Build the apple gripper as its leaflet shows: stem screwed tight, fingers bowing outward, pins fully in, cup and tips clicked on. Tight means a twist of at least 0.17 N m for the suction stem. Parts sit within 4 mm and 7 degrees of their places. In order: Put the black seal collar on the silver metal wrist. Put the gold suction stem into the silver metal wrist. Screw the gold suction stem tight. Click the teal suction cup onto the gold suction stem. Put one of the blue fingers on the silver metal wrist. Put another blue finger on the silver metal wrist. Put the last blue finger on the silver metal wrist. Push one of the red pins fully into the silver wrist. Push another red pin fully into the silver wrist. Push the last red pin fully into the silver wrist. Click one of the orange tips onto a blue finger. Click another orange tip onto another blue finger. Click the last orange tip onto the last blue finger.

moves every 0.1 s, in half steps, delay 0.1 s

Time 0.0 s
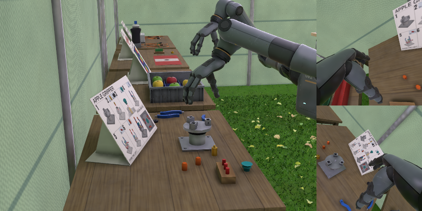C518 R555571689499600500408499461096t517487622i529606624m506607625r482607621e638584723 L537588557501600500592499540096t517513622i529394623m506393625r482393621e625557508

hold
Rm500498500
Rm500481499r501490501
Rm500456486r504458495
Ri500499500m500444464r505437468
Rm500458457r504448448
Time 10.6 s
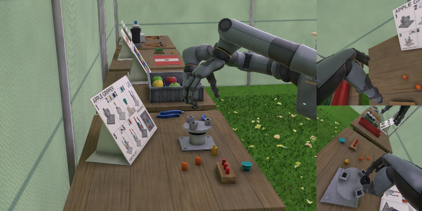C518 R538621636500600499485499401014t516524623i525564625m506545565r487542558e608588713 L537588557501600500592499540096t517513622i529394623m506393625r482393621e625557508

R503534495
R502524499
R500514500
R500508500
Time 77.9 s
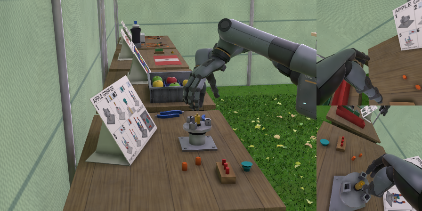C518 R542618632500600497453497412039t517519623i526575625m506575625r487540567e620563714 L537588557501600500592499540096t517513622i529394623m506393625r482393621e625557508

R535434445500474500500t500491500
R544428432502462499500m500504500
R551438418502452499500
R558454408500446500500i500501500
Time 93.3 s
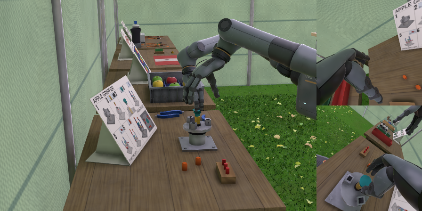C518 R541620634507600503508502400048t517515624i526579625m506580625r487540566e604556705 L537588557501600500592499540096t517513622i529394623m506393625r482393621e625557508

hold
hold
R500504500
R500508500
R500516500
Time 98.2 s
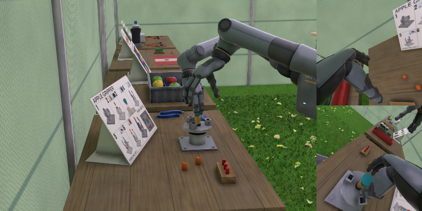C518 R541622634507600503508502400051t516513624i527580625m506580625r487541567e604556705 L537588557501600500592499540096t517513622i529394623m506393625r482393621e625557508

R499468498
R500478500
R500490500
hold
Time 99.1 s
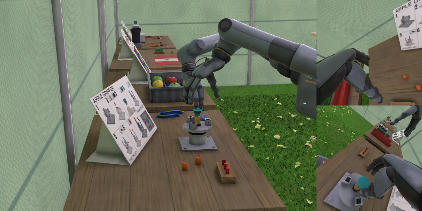C518 R540617632507600503509502400051t516513624i527580625m506580625r487541567e602556704 L537588556501600500591499541096t517513622i529394623m506393625r482393621e627557507

R499500496 L499500494 B506500533
R499500494 L501500494 B507500540
B508500547
B509501553
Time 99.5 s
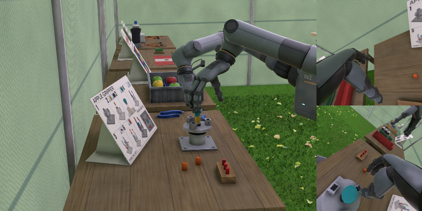C518 R535617616507600503519502402051t516513624i527580625m506580625r487541567e589556692 L541588540501600500587499550096t517513622i529394623m506393625r482393621e636557500

B511501559
R500500498 B512501564
L500502496 B513501569
B513501574
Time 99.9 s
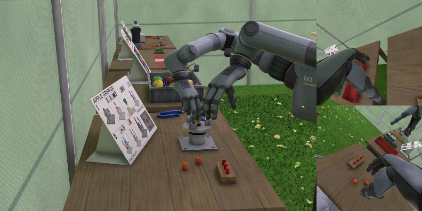C518 R532617587506600504536502407051t516513624i527580625m506580625r487541567e570556671 L551588513501600500576499565096t517513622i529394623m506393625r482393621e652557490

R502498498 B514501577
B514501580
B515501583
B516501585
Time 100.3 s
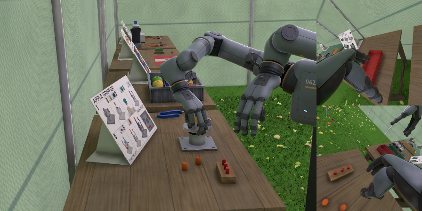C518 R535617550505600506557502418051t516513624i527580625m506580625r487541567e552556639 L571588482501600500559499580096t517513622i529394623m506393625r482393621e675557484

R503500499 L503500499 B516501585
B515501585
B515501583
B515502582
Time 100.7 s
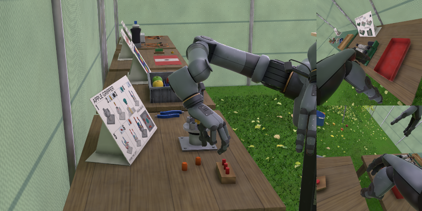C518 R548617511503600507576502435051t516513624i527580625m506580625r487541567e542556602 L599588454501600501537499593096t517513622i529394623m506393625r482393621e700557482

B514501580
B513501575
B513501571
B513501567
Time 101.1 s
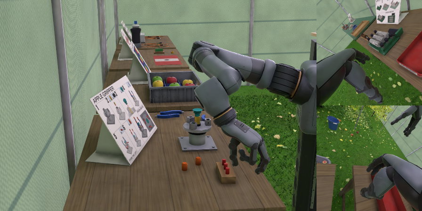C518 R566617483502600507587502452051t516513624i527580625m506580625r487541567e540556576 L628588438501600501518499598096t517513622i529394623m506393625r482393621e717557485

B512501562
L499498501 B510501555
B509501549
R498498504 B508501542
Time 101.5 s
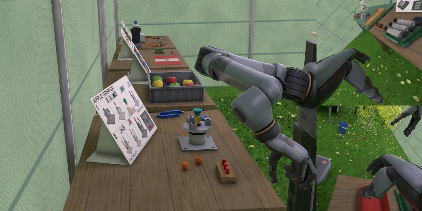C518 R589617458500600508596502471051t516513624i527580625m506580625r487541567e546556542 L658588428500600501497499600096t517513622i529394623m506393625r482393621e738557493

B506501535
R497500502 L498500501 B505501528
B503501520
L498500501 B502501512
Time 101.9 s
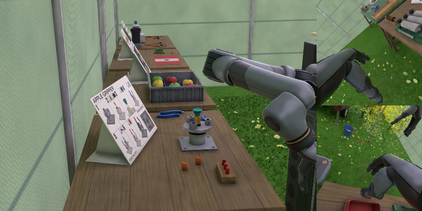C518 R601617449499600507598502480051t516513624i527580625m506580625r487541567e549556530 L674588425500600501487499599096t517513622i529394623m506393625r482393621e745557497

R497500502 L497500502 B500501504
B495501500
B487501499
B478501501
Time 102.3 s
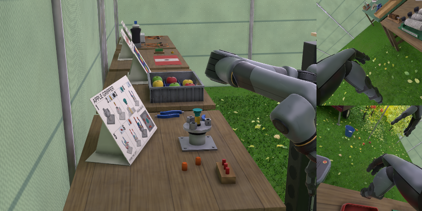C518 R602618449499600508598502481051t516513624i527580625m506580625r487541567e549556532 L674589426500600501486499599096t517513622i529394623m506393625r482393621e745557499

B469500504
L500494507 B461500506
B455500505
B449500504
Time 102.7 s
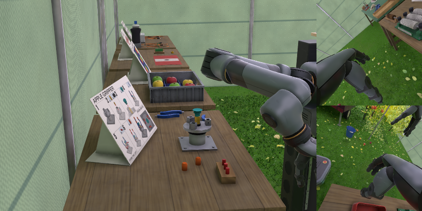C518 R599617464499600508598502481051t516513624i527580625m506580625r487541567e547556547 L672588440500600501486499599096t517513622i529394623m506393625r482393621e742557515

B443500504
R499498503 B438500504
B434499503
B430499503
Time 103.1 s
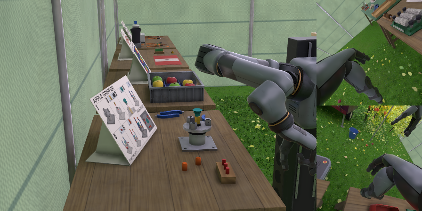C518 R596617488499600508598502481051t516513624i527580625m506580625r487541567e543556573 L669588465500600501486499599096t517513622i529394623m506393625r482393621e739557541

B429499502
B428499501
B428499501
B430499500
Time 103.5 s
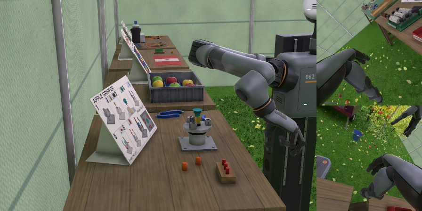C518 R592617519499600507598502481051t516513624i527580625m506580625r487541567e539556603 L665588496500600501486499599096t517513622i529394623m506393625r482393621e735557572

B432500499
B435500499
B439500499
B444500500
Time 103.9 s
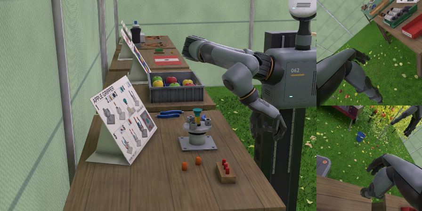C518 R588617547499600507598502481051t516513624i527580625m506580625r487541567e535556631 L661588524500600501486499599096t517513622i529394623m506393625r482393621e731557600

B450500500
B456500500
B464500500
B473500500
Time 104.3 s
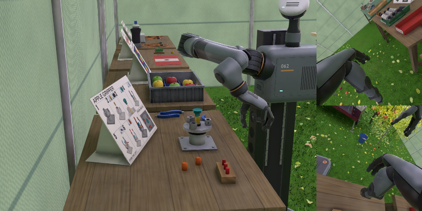C518 R585617568499600507598502481051t516513624i527580625m506580625r487541567e532556650 L658588545500600500486500599096t517513622i529394623m506393625r482393621e728557618

B480500500
B488500500
B496500498
B501500493
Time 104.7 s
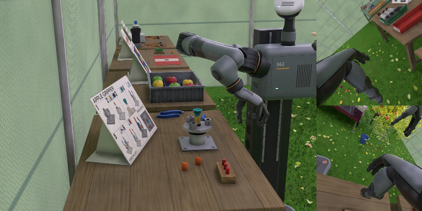C518 R584617575499600507598502482051t516513624i527580625m506580625r487541567e532556655 L657588552500600500486500599096t517513622i529394623m506393625r482393621e727557624

B502500484
B502500473
R495500503 B503499464
L493498504 B503499456
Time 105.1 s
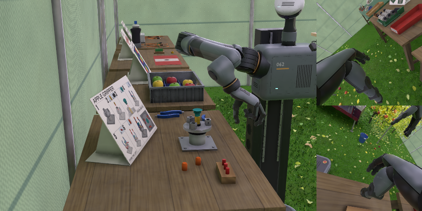C518 R578617577499600508597502477051t516513624i527580625m506580625r487541567e529556662 L650588550500600501491499600096t517513622i529394623m506393625r482393621e722557618

B504499449
R500500500 B504499443
B505499437
B505499432
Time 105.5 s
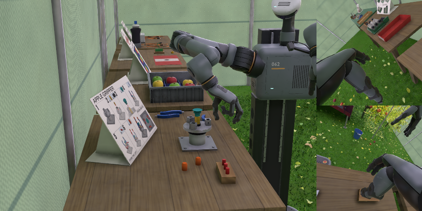C518 R559617589501600507592502462051t516513624i527580625m506580625r487541567e523556681 L625588551501600501506499600096t517513622i529394623m506393625r482393621e706557605

B506499427
R497500503 B506499423
B506499420
L499500502 B506499418
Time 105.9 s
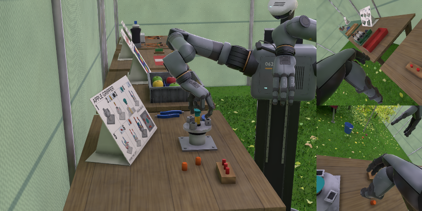C518 R535617609502600507582502442051t516513624i527580625m506580625r487541567e522556707 L592588557501600501528499596096t517513622i529394623m506393625r482393621e683557592

R502498501 B507499416
L499498502 B506499417
B506499418
B506499420
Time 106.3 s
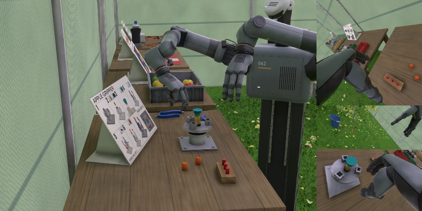C518 R515617636504600506565502424051t516513624i527580625m506580625r487541567e526556735 L557588573501600500551499586096t517513622i529394623m506393625r482393621e654557584

B506499423
B505499428
B505499433
B505499439
